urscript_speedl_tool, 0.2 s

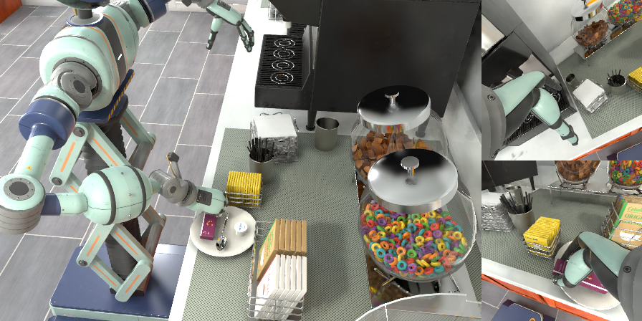R -79 913 916, -2 87 50, 99 9 -11, 18, tips 15 23 124, 15 70 126, 6 43 71, -10 40 63. L -35 627 1283, 1 100 0, -99 1 11, 96, tips 15 12 123, 21 -106 124, 4 -106 125, -13 -107 122. Camera 947, 0 64 77, 100 0 0

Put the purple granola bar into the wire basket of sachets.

speedl(in_tool([0.022, -0.010, -0.134, 0.00, 0.00, 0.00]), a=5) # right
rq_move(247) # right
set_thumb([0.000, 0.000, 0.000]) # right
set_index([0.000, 0.000, 0.000]) # right
set_middle([0.000, 0.000, 0.000]) # right
set_ring([0.000, 0.000, 0.000]) # right
speedl(in_tool([0.000, 0.000, 0.000, 0.00, 0.00, 0.00]), a=5) # left
rq_move(0) # left
set_thumb([0.000, 0.000, 0.000]) # left
set_index([0.000, 0.000, 0.000]) # left
set_middle([0.000, 0.000, 0.000]) # left
set_ring([0.000, 0.000, 0.000]) # left
